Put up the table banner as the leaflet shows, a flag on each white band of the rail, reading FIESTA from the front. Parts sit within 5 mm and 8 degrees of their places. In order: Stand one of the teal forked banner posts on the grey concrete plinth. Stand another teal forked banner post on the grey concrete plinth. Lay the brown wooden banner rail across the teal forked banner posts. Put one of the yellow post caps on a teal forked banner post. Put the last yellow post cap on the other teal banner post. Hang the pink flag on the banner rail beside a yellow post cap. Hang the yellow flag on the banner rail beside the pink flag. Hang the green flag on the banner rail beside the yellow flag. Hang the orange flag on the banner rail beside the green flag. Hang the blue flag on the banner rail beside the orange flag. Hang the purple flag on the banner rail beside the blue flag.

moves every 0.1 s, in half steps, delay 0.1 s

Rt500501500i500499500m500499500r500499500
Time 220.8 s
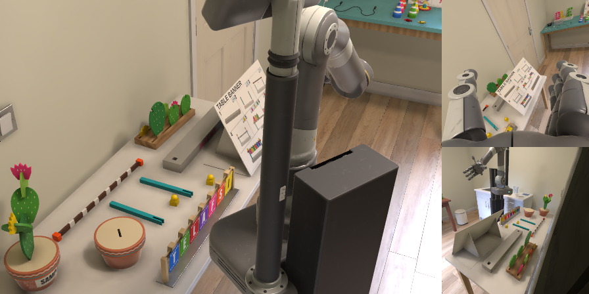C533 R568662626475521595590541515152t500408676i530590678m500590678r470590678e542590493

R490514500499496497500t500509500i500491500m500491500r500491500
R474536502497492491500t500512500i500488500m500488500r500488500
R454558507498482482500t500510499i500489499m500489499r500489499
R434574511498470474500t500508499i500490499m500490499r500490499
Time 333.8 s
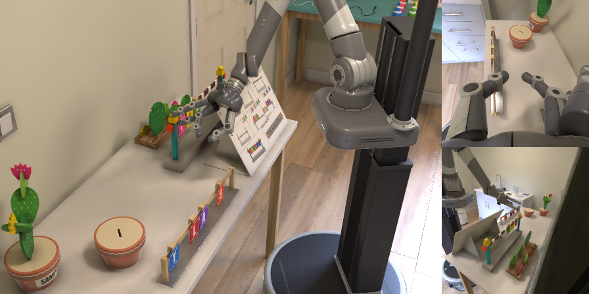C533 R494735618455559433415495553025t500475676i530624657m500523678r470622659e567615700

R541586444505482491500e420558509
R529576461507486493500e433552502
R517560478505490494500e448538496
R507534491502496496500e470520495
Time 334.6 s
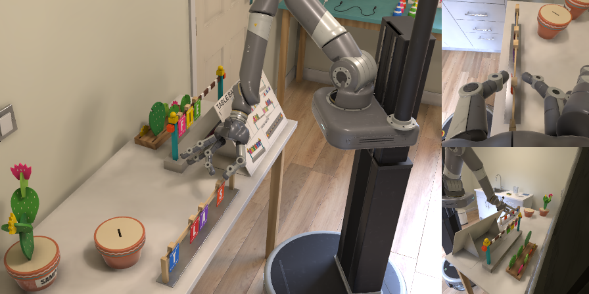C533 R502756607468564430409500541025t500475676i530624657m500523678r470622659e551628701

R500524498
R502546498
R500548500
R502540502e472530499
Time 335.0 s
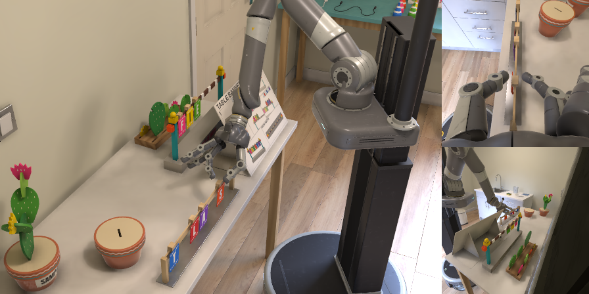C533 R502762607469564430409500541025t500475676i530624657m500523678r470622659e545633700

R502522500e484518500
Re496502498
hold
Rt500504500m500495500r500503497
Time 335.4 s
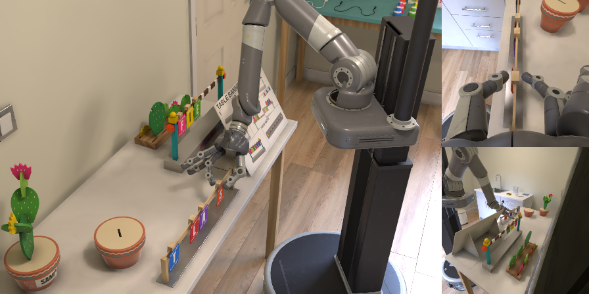C533 R502766607468564430409500541025t500475676i530624657m500523678r470622659e543636700

Rt500510500
Rt500505500m500494500
Rt500505500m500494500r500503497
Rt500501500m500498499
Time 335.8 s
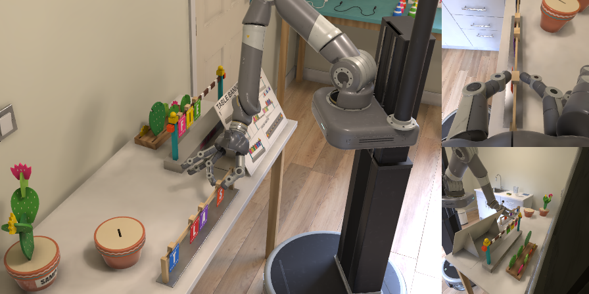C533 R502766607468564430409500541015t500481676i530624657m500519678r470621660e543635699

Rt500508497i500497503m500488495r500502498
Rt500515494i500493506m500478490r500498501
Rt500519492i500493506m500473487r500495504
Rt500518492i500492506m500473486r500494505
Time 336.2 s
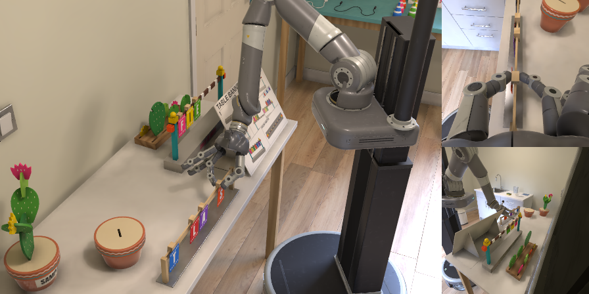C533 R502766607468564430409500541011t500482675i530622660m500516678r470619662e543635699

Rt500518492i500492506m500472486r500495503
Ri500492506r500496502
Ri500492505m500472487r500496502
Ri500492505r500492505
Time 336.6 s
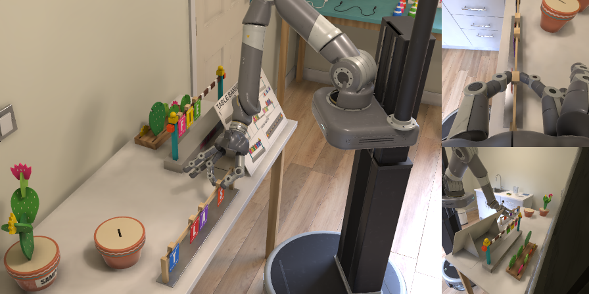C533 R502766607468564430409500541009t500483675i530611668m500516677r470609669e543635699

R500496500i500494504r500492505
R502478500i500494504m500473487r500493504
R504456500e534464504
R514440504500498500500i500499500r500497501e551456512
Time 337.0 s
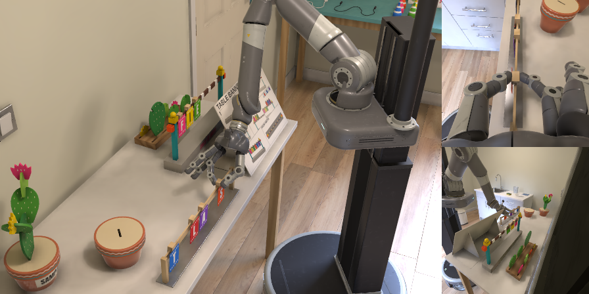C533 R502764607468564430409500541009t500483675i530604673m500516677r470601674e544633699

R525432507500496500500e564454520
R524428515498494502500i500501499r500497501e574450521
R517424524498494502500i500497501r500496501e581440499
R512422532498494500500
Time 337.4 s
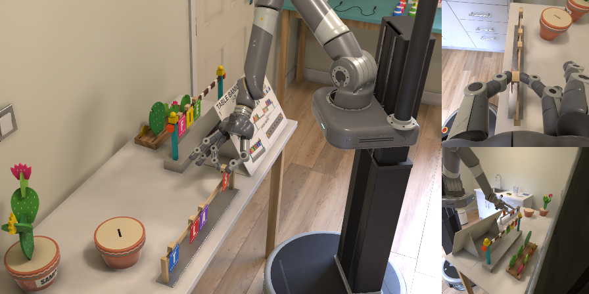C533 R507749609469564430408499539009t500483675i530602673m500516677r470598675e558622702

R510422537498494500500i500496502e580424449
R509418545496494500500i500496502e582428437
R506414555496494500500e581434427
R503410565498494500500e575444424
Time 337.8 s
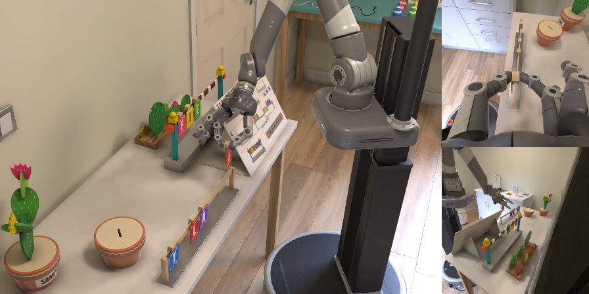C533 R509729619472563428407499536009t500483675i530597676m500516677r470594676e582601686

R499408576
R496412590
R492420600
R488430605
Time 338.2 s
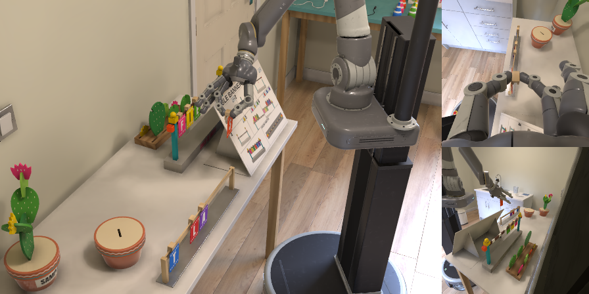C533 R509709637473564428406498534009t500483675i530595676m500516677r470594676e595593672

R485442613498502500500
R482458619498504500500
R480474622498506500500
R477492626500508500500e497528580
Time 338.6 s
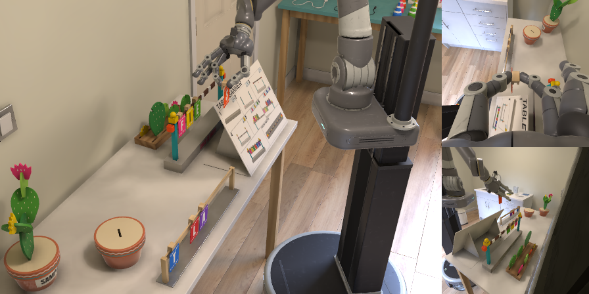C533 R506698659471564428407499536009t500483675i530595676m500516677r470594676e596594675

R476512624500508500500
R474530622500508500500
R473548614502506500500
R470562605
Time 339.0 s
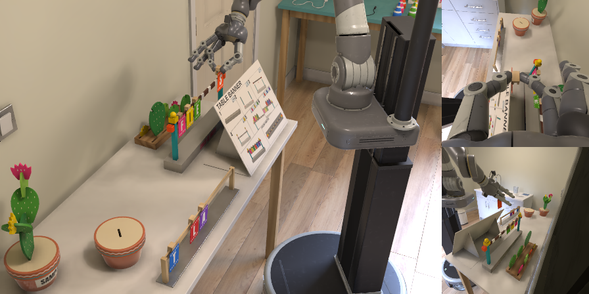C533 R500702690467563430409499542009t500483675i530595676m500516677r470594676e593605700

R469574597502502500500
R466586587
R463596574
R465594556
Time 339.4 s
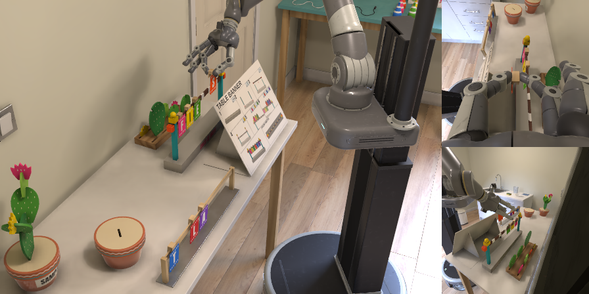C533 R493716708467564430409499542009t500483675i530595676m500516677r470594676e587617714

R470580537
R476558519
R487530507
hold
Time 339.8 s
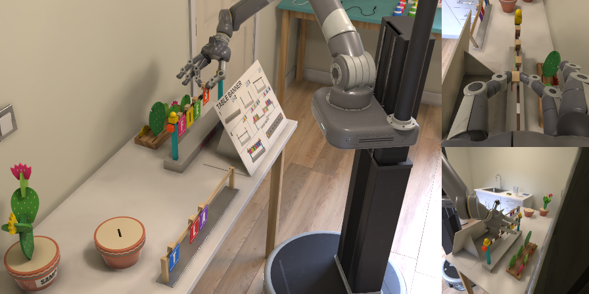C533 R487734718467564430409499542009t500483675i530595676m500516677r470594676e578632725

R500500498
hold
R498500500
hold
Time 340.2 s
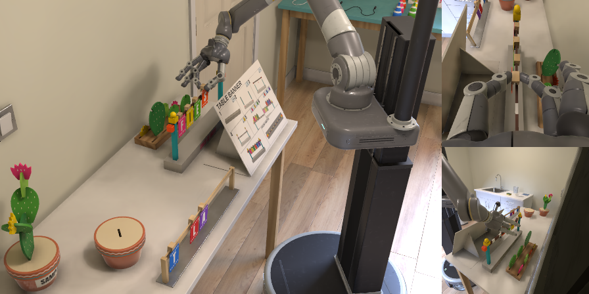C533 R486735718466564431410499543009t500483675i530595676m500516677r470594676e578632725

hold
hold
R498502500498500498500
R494506501497500494500
R492508503497500492500
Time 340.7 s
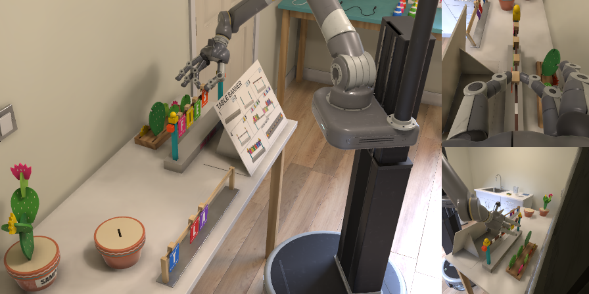C533 R486735718467564431410499543009t500483675i530595676m500516677r470594676e578633725

R494508503
R498510502
R500510500
R500510500
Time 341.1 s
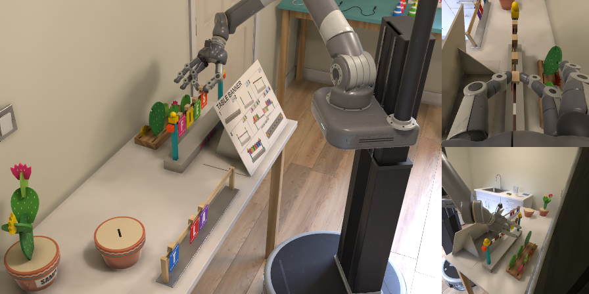C533 R485737718469564430410503543009t500483675i530595676m500516677r470594676e575635726

R500512500
R500512498
R500510498e503508506
R500510500
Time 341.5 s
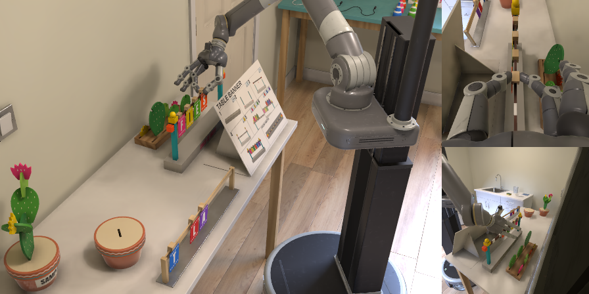C533 R485740718469564430410503543009t500483675i530595676m500516677r470594676e575637727

hold
R500502500
hold
hold
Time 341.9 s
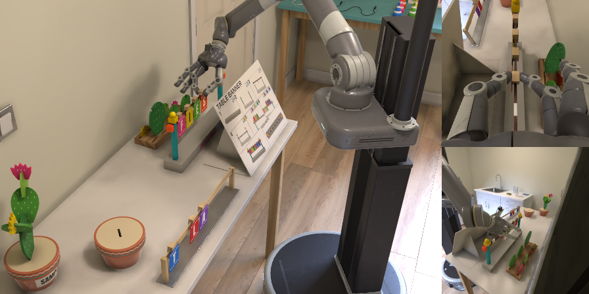C533 R485741718469564430410503543009t500483675i530595676m500516677r470594676e575638727

Rt500515493i500499500m500476489
Rt500507497m500489496
Rt500499500i500501500m500501500
Rt500498500i500501500m500501500
Rt500497500m500502500
hold
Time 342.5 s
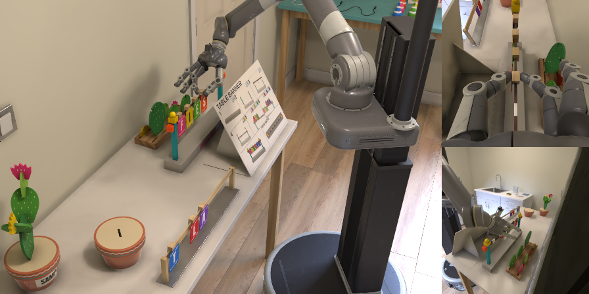C533 R485741718469564430410503543014t500481675i530596676m500518678r470594676e575638727

Ri500502499r500502499
Rt500499500
Rt500499500i500508496r500508496
Rt500498500i500516491m500501500r500515492
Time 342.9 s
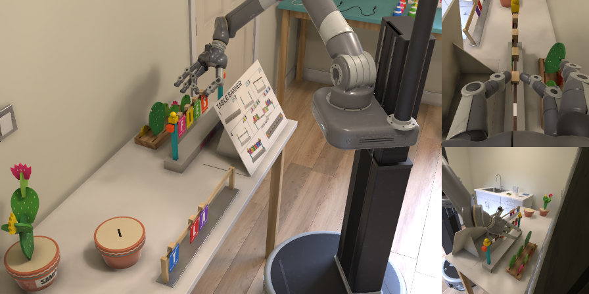C533 R485741718469564430410503543016t500480675i530597676m500519678r470595675e575638727

Ri500516490r500521488
Ri500514490m500501500
Ri500512491r500512491
Rt500498501i500510492m500502500r500508493
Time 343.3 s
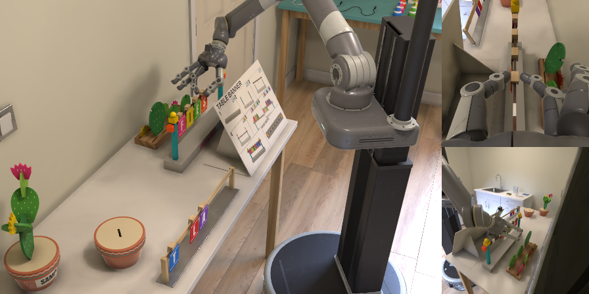C533 R485741718469564430410503543019t500478675i530614666m500520678r470616664e575638727

R500484500t500496501m500503500
R500460498i500502498m500503500
R499444488i500504496r500502499
R499440472t500499500
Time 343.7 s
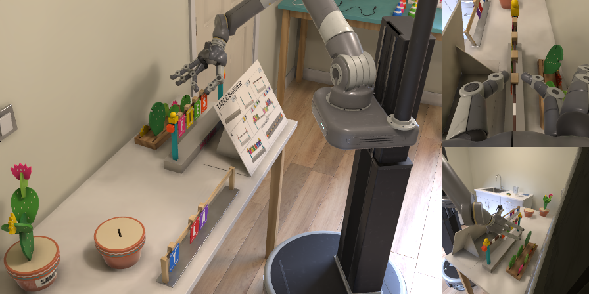C533 R485736718469564430410503543025t500475676i530621660m500523678r470624657e576633725

R491446443
R478454411
R471466388
R471480382
